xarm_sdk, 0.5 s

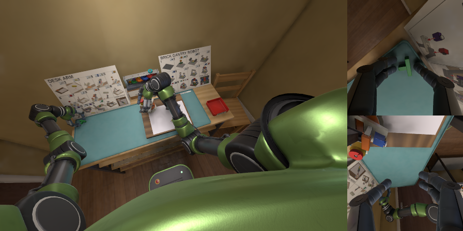R 534 36 191, -16 55 -82, -99 -15 9, 58, tips 0 -38 145, 12 37 147, -12 37 146. L 676 487 24, 0 0 -100, 74 -68 0, 35, tips 0 27 146, 12 -25 147, -12 -25 147. Base. Camera 98 -20 771, 47 -17 -87, -33 -94 0
right.set_servo_cartesian([534.2, 35.7, 191.2, 173.8, 34.6, -85.0])
right.set_gripper_position(388)
right.move_thumb(0.0, -38.0, 145.1)
right.move_index(11.5, 36.6, 146.6)
right.move_middle(-11.5, 36.8, 146.3)
left.set_servo_cartesian([675.9, 486.8, 24.3, 180.0, 0.1, 47.4])
left.set_gripper_position(235)
left.move_thumb(0.0, 26.6, 145.5)
left.move_index(11.5, -25.3, 146.9)
left.move_middle(-11.5, -25.4, 146.8)
base.move(0.0, 0.0, 0.0)

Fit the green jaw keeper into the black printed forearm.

right.set_servo_cartesian([534.2, 35.6, 191.2, 173.8, 34.6, -85.0])
right.set_gripper_position(392)
right.move_thumb(0.0, -38.3, 145.1)
right.move_index(11.5, 37.0, 146.7)
right.move_middle(-11.5, 37.1, 146.3)
left.set_servo_cartesian([675.9, 486.8, 22.7, 180.0, 0.1, 47.4])
left.set_gripper_position(167)
left.move_thumb(0.0, 21.9, 145.6)
left.move_index(11.5, -21.1, 146.8)
left.move_middle(-11.5, -19.6, 146.9)
